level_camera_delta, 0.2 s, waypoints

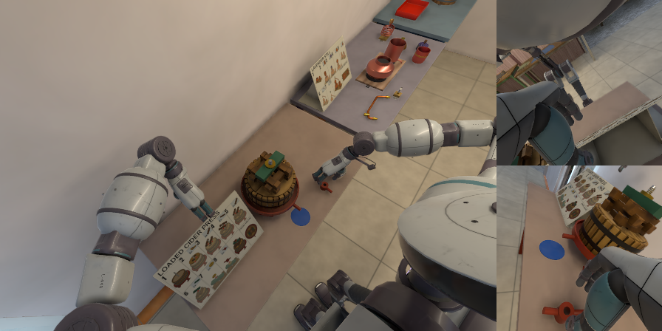R 326 1011 538, -1 100 -1, -97 -1 -23, 57, tips 21 19 153, 29 97 155, 6 97 154. L -231 752 297, 0 100 -1, -76 1 64, 61, tips 22 -17 153, 30 -99 155, 6 -99 155. Base. Camera 1104, -5 85 53, 100 6 0

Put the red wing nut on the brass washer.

R503515500501499499501t500500500i500500500m500500500 L500500500500500500501t500500500i500500500m500500500 B500500500
